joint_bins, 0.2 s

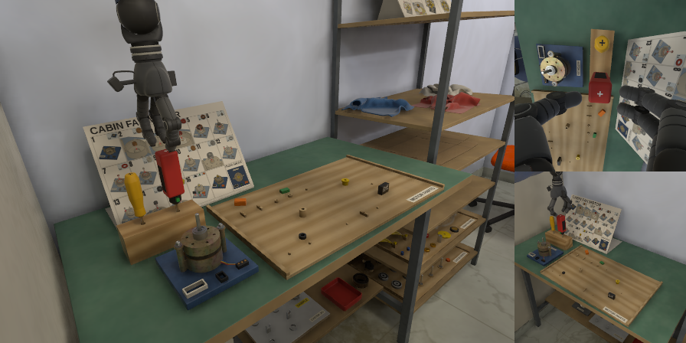R joints 98 7 -109 73 -75 12 155, 873 72 243, 0 0 -100, 100 2 0, 56, tips 0 -40 164, 15 38 166, -15 39 166. Torso joints 896. Base. Camera 193 267 445, 78 -50 -39, -56 -82 -7

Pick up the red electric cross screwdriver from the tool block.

127 127 124 127 133 129 129 94 128 128 128 128 128 128 128 128 128 125 128 128 128
